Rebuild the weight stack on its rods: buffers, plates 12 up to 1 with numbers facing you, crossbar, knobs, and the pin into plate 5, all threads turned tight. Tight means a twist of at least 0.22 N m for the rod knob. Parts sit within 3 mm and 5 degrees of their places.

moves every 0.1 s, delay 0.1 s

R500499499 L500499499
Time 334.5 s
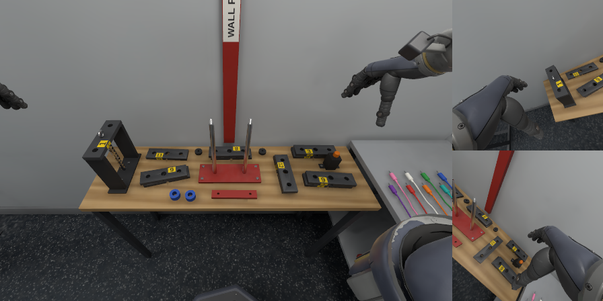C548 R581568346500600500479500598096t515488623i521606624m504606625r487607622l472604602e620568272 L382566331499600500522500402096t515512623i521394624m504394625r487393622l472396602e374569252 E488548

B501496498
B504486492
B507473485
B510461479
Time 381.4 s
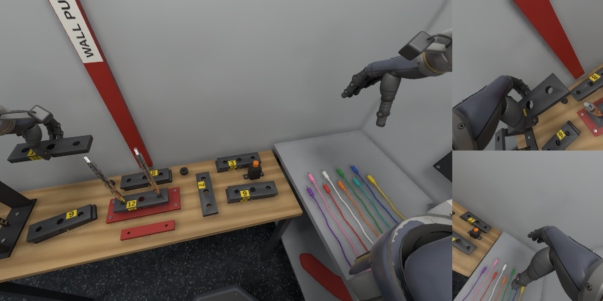C548 R581568346500600500479500598096t515488623i521606624m504606625r487607622l472604602e620568272 L388587337483599500519503402048t515486625i523422626m506422626r490458556l478459551e372548239 E488548

L552485492499499499500e503506526
L554495492e505507531
L552500492
L547502492
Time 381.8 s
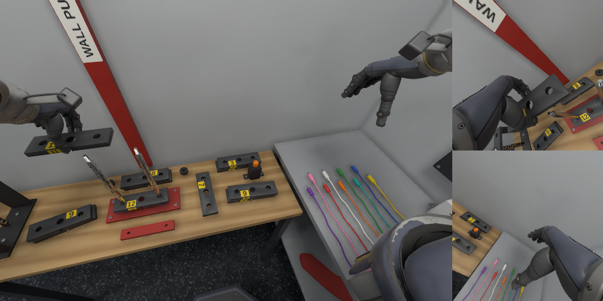C548 R581568346500600500479500598096t515488623i521606624m504606625r487607622l472604602e620568272 L408583334484599499520503402048t513486625i523422626m506422626r490457556l478458551e373550248 E488548

L538501493500499500500
L527500495
L515498496e505504514
Le502505507
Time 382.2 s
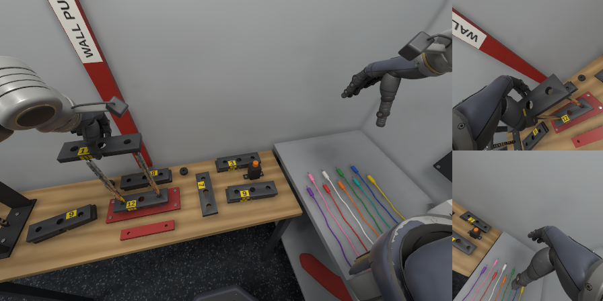C548 R581568346500600500479500598096t515488623i521606624m504606625r487607622l472604602e620568272 L425585331484599500521503402048t513486625i523422626m506422626r490457556l478458551e377550259 E488548

hold
L500497499
hold
hold
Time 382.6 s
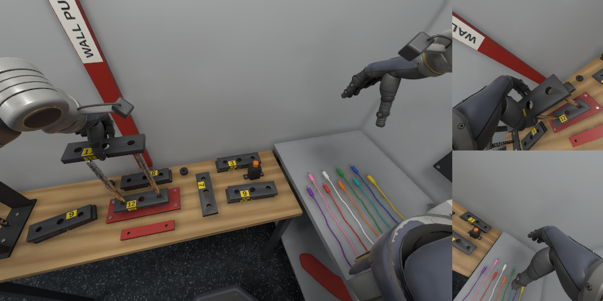C548 R581568346500600500479500598096t515488623i521606624m504606625r487607622l472604602e620568272 L426585331484599499521503402048t513486625i523422626m506422626r490457556l478458551e377551260 E488548

hold
L500502499
L500509499499499500500
L500513499
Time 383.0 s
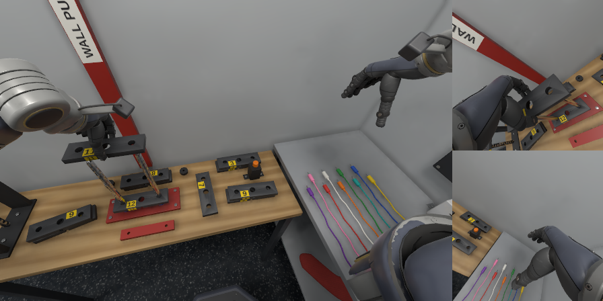C548 R581568346500600500479500598096t515488623i521606624m504606625r487607622l472604602e620568272 L426587331484599499521502402048t513486625i523422626m506422626r490457556l478458551e377552260 E488548

L500514499
L500515499e499506499
L500515498t504460488e500507500
L500519498e499512500
